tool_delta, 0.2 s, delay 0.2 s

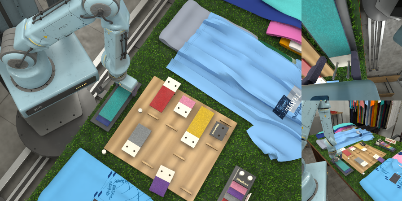R -90 1390 659, 1 100 0, -84 1 54, 67. Base. Camera 2179, 2 92 39, 100 -2 0

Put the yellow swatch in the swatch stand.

R499502487499500500505
